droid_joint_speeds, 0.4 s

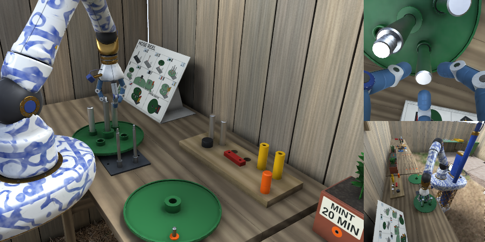R joints -23 33 25 103 -19 46 -22, 413 309 146, 3 1 -100, 18 98 2, 38, tips 0 -27 147, 23 14 147, -23 14 146. Torso joints 582. Base. Camera -22 -800 613, 50 75 -42, 84 -55 2

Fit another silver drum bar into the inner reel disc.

[0.31, -0.03, -0.03, -0.26, 0.11, 0.27, -0.27, 0.71, 0.000, -0.005, 0.000, 0.003, 0.004, 0.000, -0.002, 0.002, 0.003, 0.000, 0.000, 0.000, 0.000]
